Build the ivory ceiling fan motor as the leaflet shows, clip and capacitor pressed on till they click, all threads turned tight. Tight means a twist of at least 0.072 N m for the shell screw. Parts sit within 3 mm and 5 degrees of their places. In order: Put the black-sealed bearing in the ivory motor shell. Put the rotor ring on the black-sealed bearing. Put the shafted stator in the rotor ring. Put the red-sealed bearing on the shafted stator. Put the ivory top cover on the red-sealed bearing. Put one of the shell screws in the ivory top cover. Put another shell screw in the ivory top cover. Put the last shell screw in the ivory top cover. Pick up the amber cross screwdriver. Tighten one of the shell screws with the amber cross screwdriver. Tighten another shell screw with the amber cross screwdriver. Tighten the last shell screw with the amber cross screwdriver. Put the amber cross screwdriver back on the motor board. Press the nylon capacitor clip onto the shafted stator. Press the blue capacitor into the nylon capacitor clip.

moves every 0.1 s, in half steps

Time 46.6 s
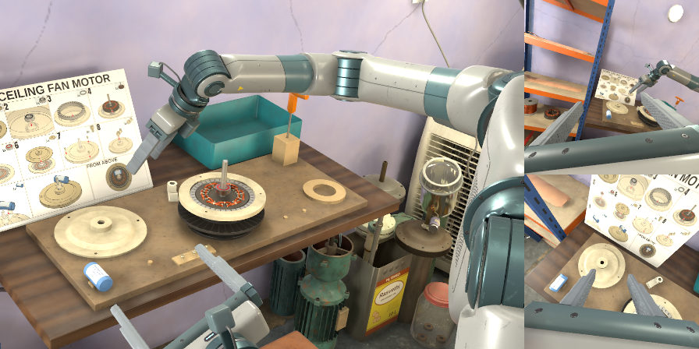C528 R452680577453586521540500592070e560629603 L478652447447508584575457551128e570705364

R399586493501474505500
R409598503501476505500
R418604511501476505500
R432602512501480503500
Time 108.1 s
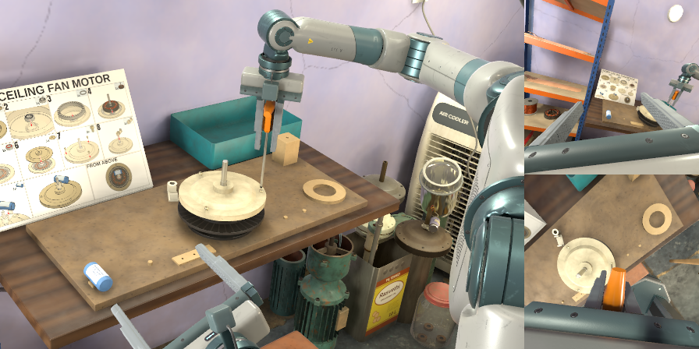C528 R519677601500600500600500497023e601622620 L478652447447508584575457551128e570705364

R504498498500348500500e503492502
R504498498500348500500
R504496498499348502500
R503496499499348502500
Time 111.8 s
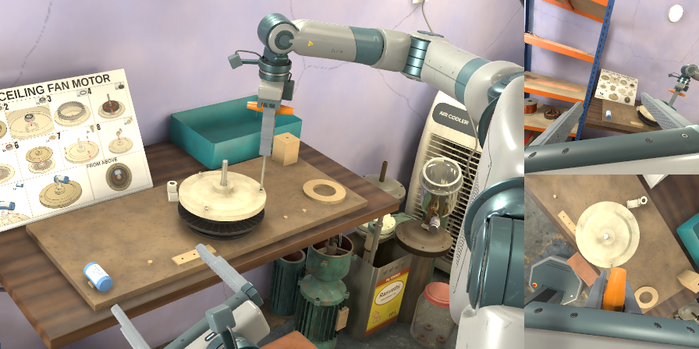C528 R519678602501600500524500597023e601621620 L479652447447508584575457551128e570705364

R500502496501654503500
R499502497501654503500e498502499
R499504497501654503500
R499502497499654502500
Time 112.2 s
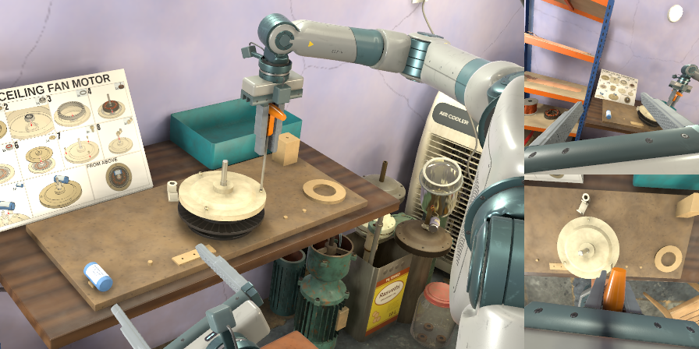C528 R519679602500600500589500546023e601622620 L479652447447508584575457551128e570705364

R498502499500654500500
R498502499500654500500
R498502499500654500500
R499502497502654501500
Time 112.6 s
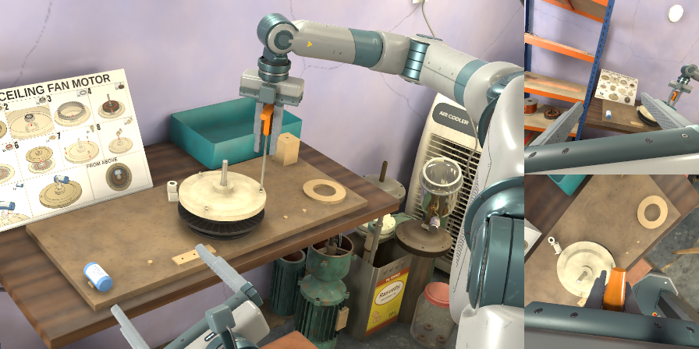C528 R519679602501600499593499463023e601623620 L478652447447508584575457551128e570705364

R501502498502646501500
R501494498502606501500
R501484498500552500500
R501484498500476500500
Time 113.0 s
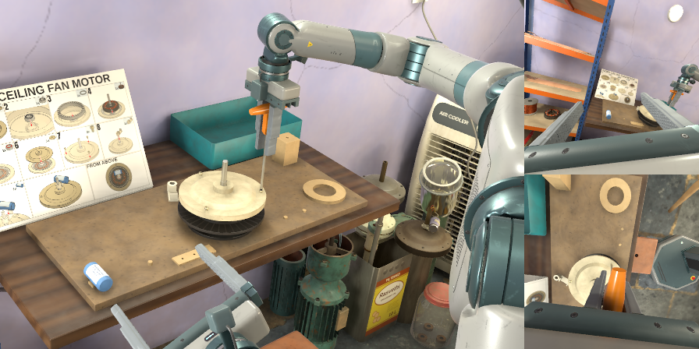C528 R519678602500600500561500421023e601624619 L478652448447508584575457551128e570705364

R502484497500414500500e495486501
R502492497500374500500
R502494497500356500500
R502498497500350500500
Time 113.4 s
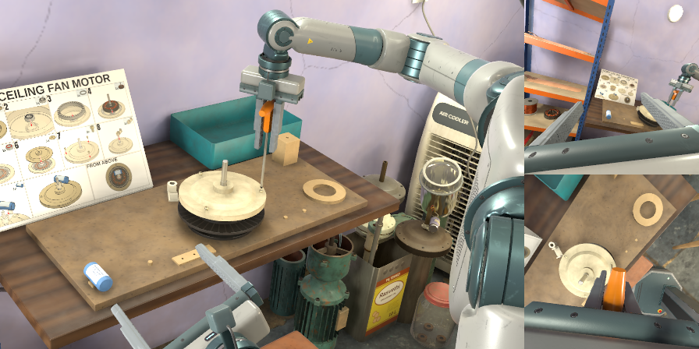C528 R519677602501600500597499475023e601622620 L479652447447508584575457551128e570705364

R501498498499348502500
R504498498499348502500
R504496498499348502500
R504496498500348500500
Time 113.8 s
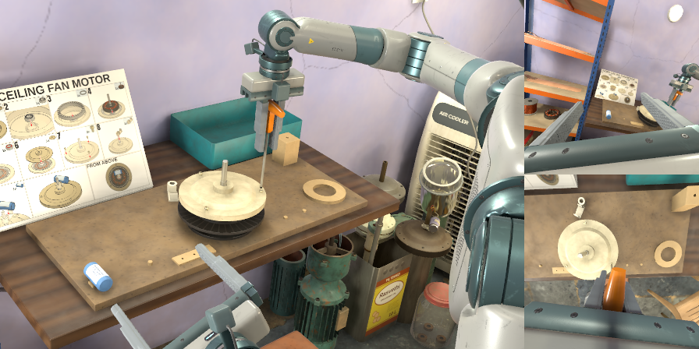C528 R519677602500600500582500557023e601622620 L479652448447508584575457551128e570705364

R501496498500346500500
R501498498500346500500e499490502
R501498498499346502500
R503498499499348502500
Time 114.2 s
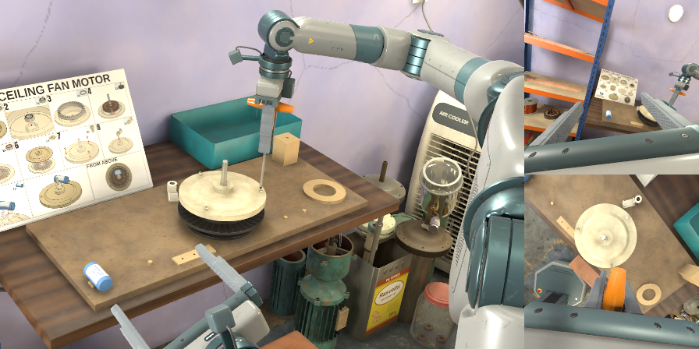C528 R519677602500600500521500598023e601621620 L478652448447508584575457551128e570705364

R503496499499348502500
R503496499500348500500
R500496500500348500500
R500496500500346500500
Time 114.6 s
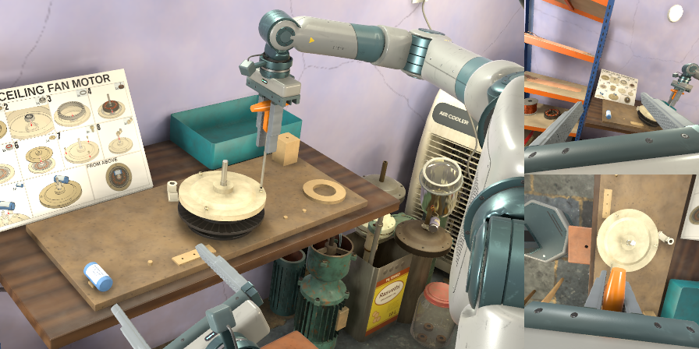C528 R519677602500600500432500574023e602620620 L479652447447508584575457551128e570705364

R501498498500346500500
R501498498502346501500
R501498498502348501500e497492501
R499496497500348500500
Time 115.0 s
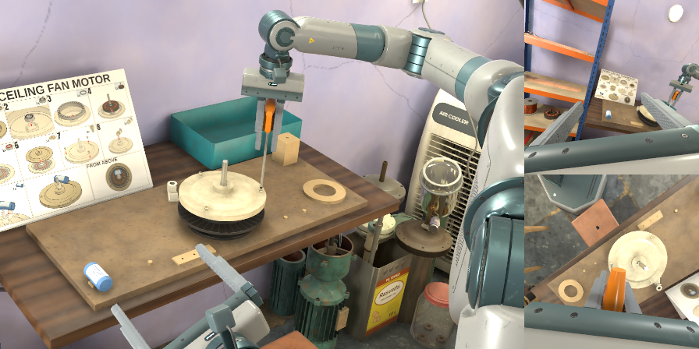C528 R519677602500600500400500497023e602620620 L479652448447508584575457551128e570705364

R499496497500356500500
R499496497500394500500
R501498498500440500500
hold
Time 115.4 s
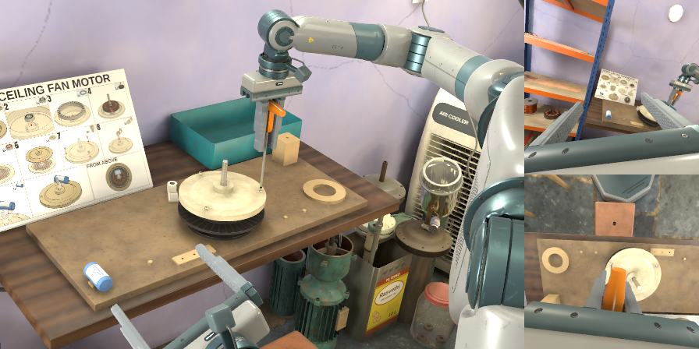C528 R519677602500600500417500444023e601619620 L478652447447508584575457551128e570705364

hold
R502496497
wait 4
R502496497
hold
hold
R501506498
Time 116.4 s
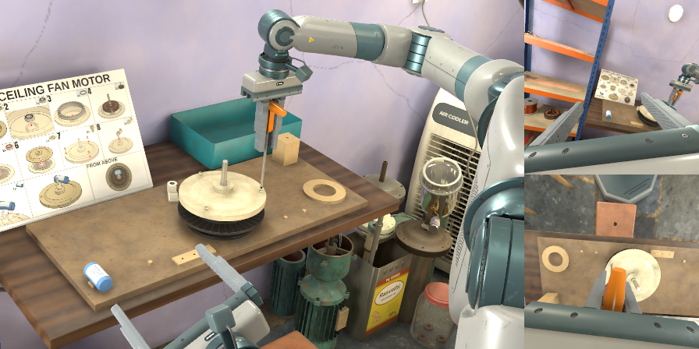C528 R519677602500600500418500443023e601619620 L478652447447508584575457551128e570705364

R503516499500506500500
R503516499500546500500
R503510499500592500500
R502504497500630500500
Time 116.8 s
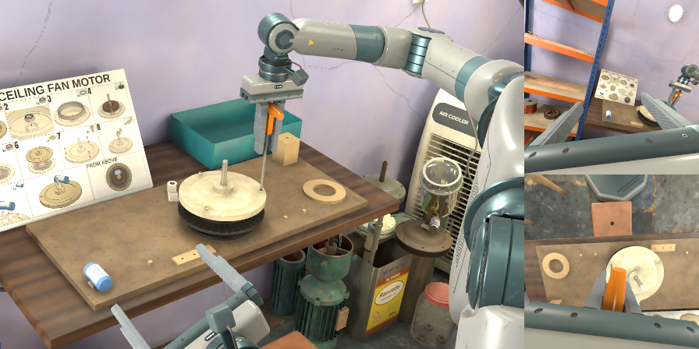C528 R519678602500600500408500460023e602619620 L479652447447508584575457551128e570705364

R502504497500646500500
R502504497500652500500
R502502497500654500500e498504499
R502502497500654500500
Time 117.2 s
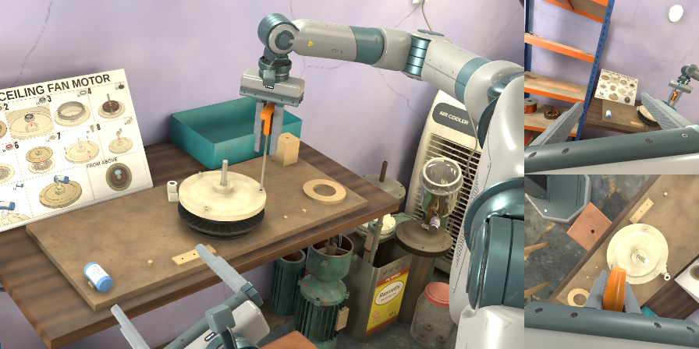C528 R519679602500600500405500531023e601621620 L478652447447508584575457551128e570705364

R502502497499654502500
R502502497499654502500
R502502497499654502500
R500502496500654500500
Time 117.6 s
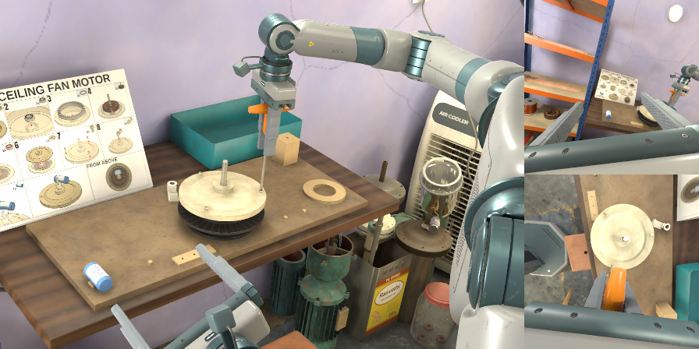C528 R519679602500600500461500592023e602621620 L479652447447508584575457551128e570705364

R499502497500654500500e494502499
R499502497500654500500
R501502498502654501500
R501502498502654501500
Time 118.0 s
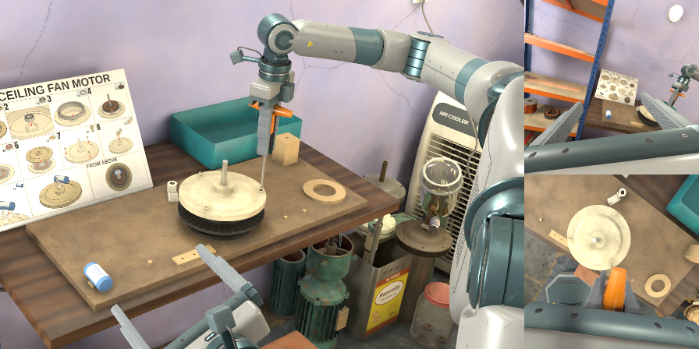C528 R519679602501600500544500590023e601622620 L479652447447508584575457551128e570705364

R501502498502652501500
R501502498502652501500
R501502498502654501500
R501502498502654501500
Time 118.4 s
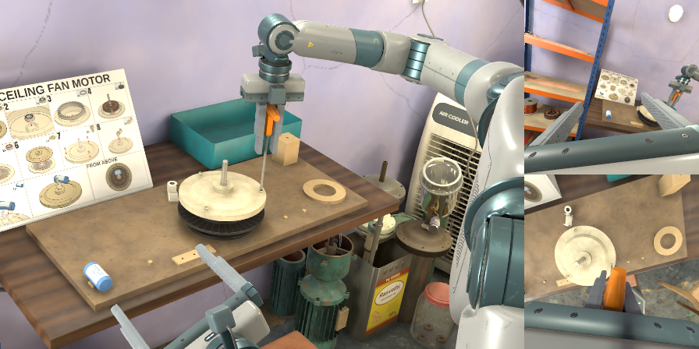C528 R519679602500600500599500516023e601623620 L479652447447508584575457551128e570705364

R501502498500654500500e498504499
R501502498500654500500
R501500498500646500500
R501492498500606500500
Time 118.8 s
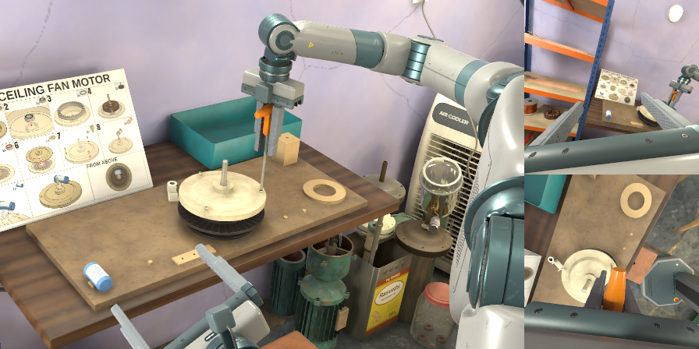C528 R519679602500600500583500444023e602624620 L479652447447508584575457551128e570705364

R501484498500552500500
R501482498500476500500
R501486498501414498500
R502492497501374498500
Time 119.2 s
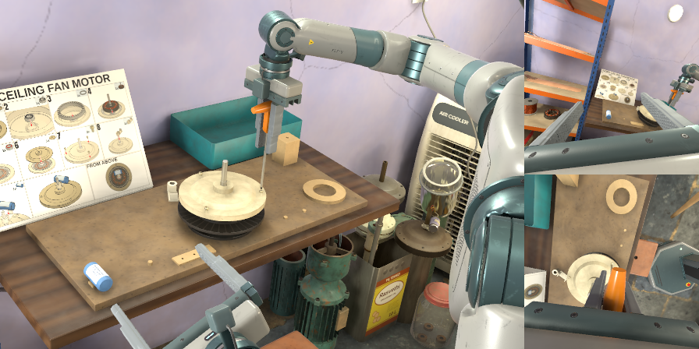C528 R519677602500600500573500432023e601623620 L478652448447508584575457551128e570705364

R502496497500356500500
R501498498500350500500
R501498498499348502500
R502496497501348503500
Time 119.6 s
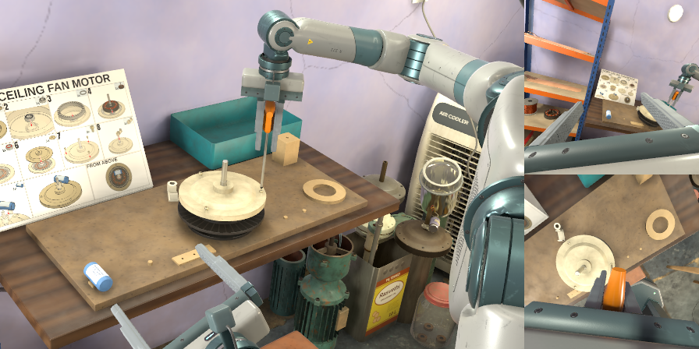C528 R519677602501600500600499507023e601623620 L478652448447508584575457551128e570705364

R502496497499348502500e499488502
R502496497500348500500
R503496499500348500500
R503498499500346500500
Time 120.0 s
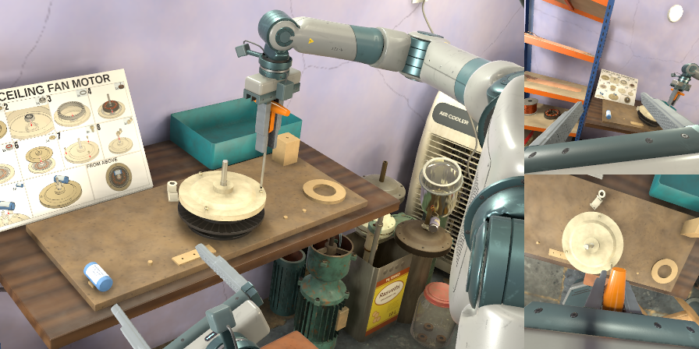C528 R519677602500600500560500580023e601621620 L479652447447508584575457551128e570705364

R503498499499346502500
R501496498499346502500
R501496498500348500500
R501496498500348500500
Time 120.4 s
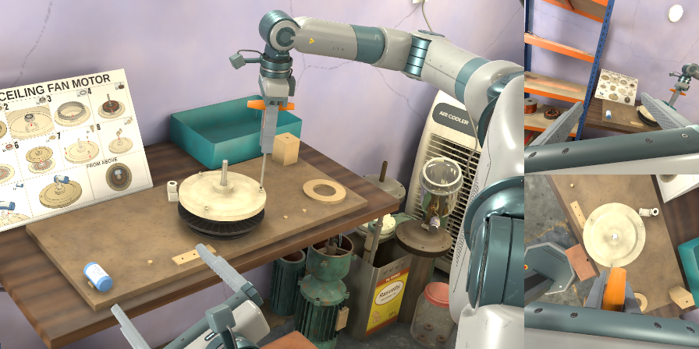C528 R519677602500600500479500598023e602621620 L479652448447508584575457551128e570705364

R501498498500348500500
R501498498500346500500
R501498498500346500500e499490502
R501496498500346500500
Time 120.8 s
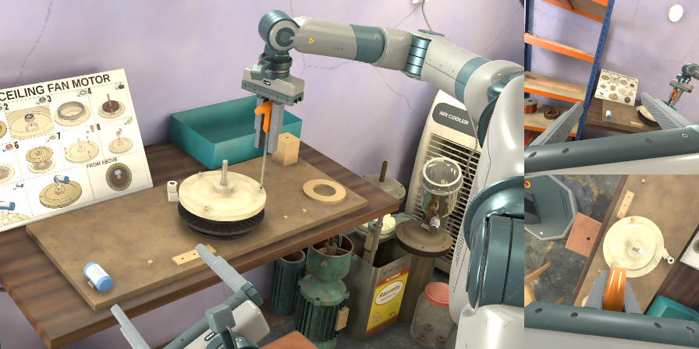C528 R519677602500600500412500548023e601620620 L478652448447508584575457551128e570705364

R501496498500348500500
R501496498500348500500
R501498498500356500500
R502498497500394500500
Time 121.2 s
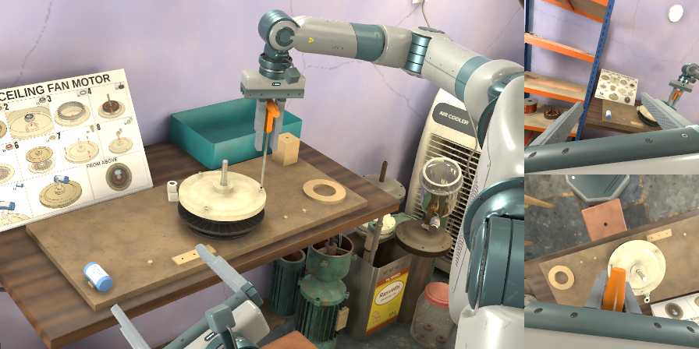C528 R519677602500600500406500466023e602619620 L478652447447508584575457551128e570705364

R502498497500440500500
hold
R501496498
hold
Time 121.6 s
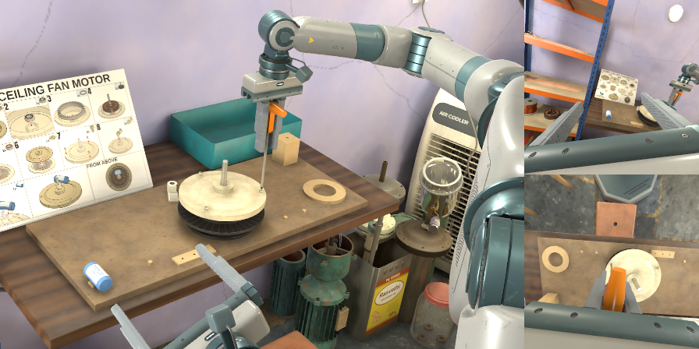C528 R519677602500600500418500443023e602619620 L478652447447508584575457551128e570705364

hold
hold
R501506498
R499516497500508500500
R499516497500546500500
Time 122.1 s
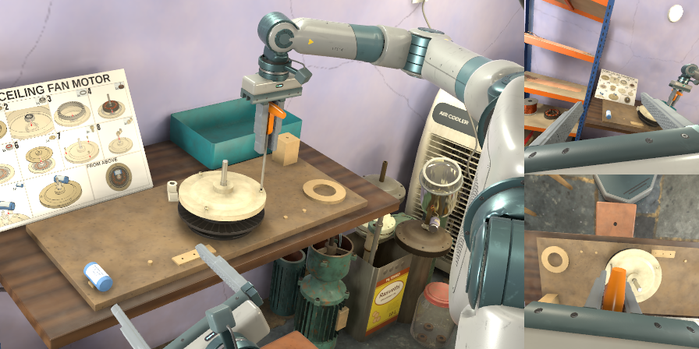C528 R519678602500600500417500445023e601619620 L479652447447508584575457551128e570705364

R501508498502592501500
R502504497502628501500
R501502498502646501500
R501502498500652500500e500500500
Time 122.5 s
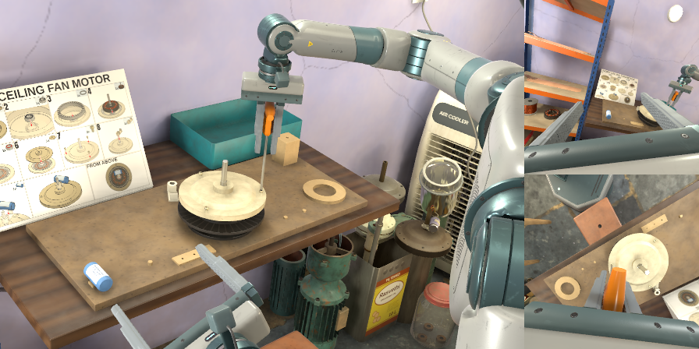C528 R519679602500600500400500499023e601621620 L479652447447508584575457551128e570705364

R501502498499654502500
R501502498501654503500
R502502497501654503500
R501502498502654501500
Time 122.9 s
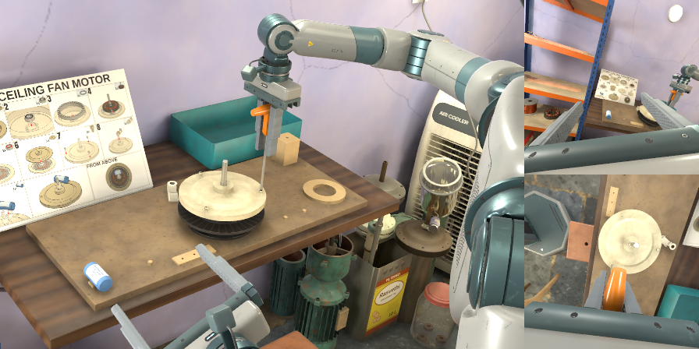C528 R519679602500600500442500581023e601621620 L479652447447508584575457551128e570705364

R499502497502654501500
R499502497500654500500
R499502497501654503500
R501502498501654503500
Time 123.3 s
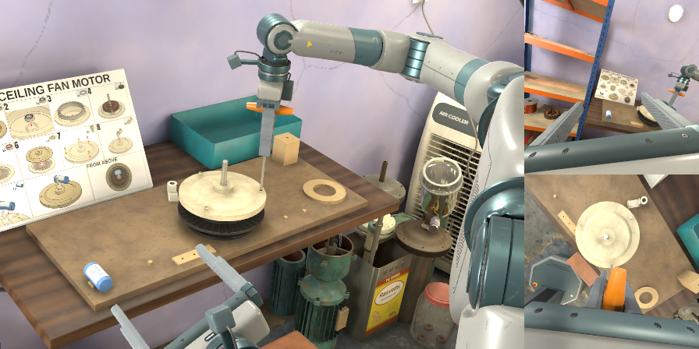C528 R519679602501600500523500597023e601622620 L479652447447508584575457551128e570705364

R501502498501654503500
R501502498502654501500
R499502497502654501500e498504499
R499502497502654501500
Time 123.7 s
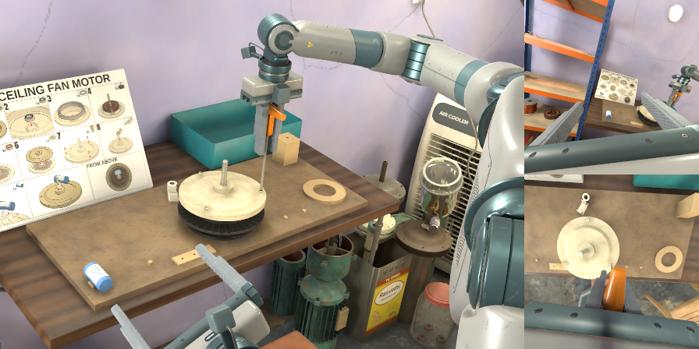C528 R519679602500600500583500555023e601623620 L479652447447508584575457551128e570705364

R499502497502654501500
R501502498502654501500
R500502500502654501500
R500502500502654501500
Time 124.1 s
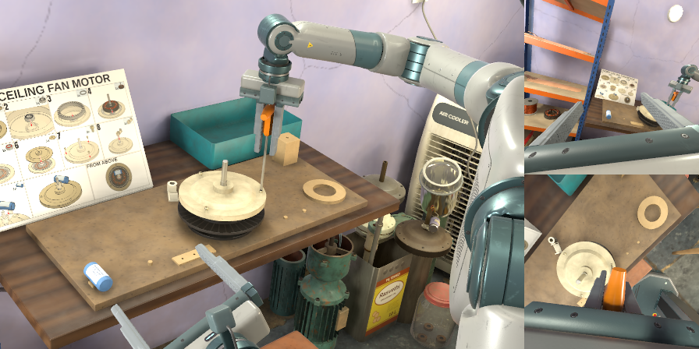C528 R519679602500600500596500473023e601624619 L479652447447508584575457551128e570705364

R500502500502646501500
R501494498502606501500
R501484498502554501500
R501482498500478500500e501488503
